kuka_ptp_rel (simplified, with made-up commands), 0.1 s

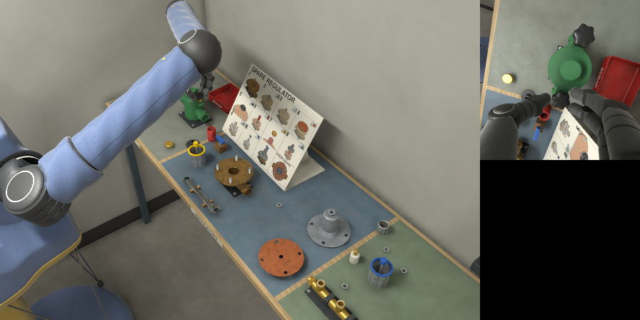R joints 117 13 -114 85 -75 28 156, 837 13 156, -1 0 -100, 100 6 -1, 33, tips 0 -28 177, 15 27 178, -15 28 178. Torso joints 566. Base. Camera -140 -1196 1233, 51 52 -68, 70 -72 -2

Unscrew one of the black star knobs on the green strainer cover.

PTP_REL {A1 0.52, A2 -0.15, A3 -0.86, A4 0.13, A5 0.82, A6 0.55, A7 0.25}
GRIP(25.3)
SET_thumb({thumb_x 0.0, thumb_y 2.3, thumb_z 0.0})
SET_index({index_x 0.0, index_y -2.2, index_z 0.0})
SET_middle({middle_x 0.0, middle_y -2.5, middle_z 0.0})
SET_torso({t1 -1.4})
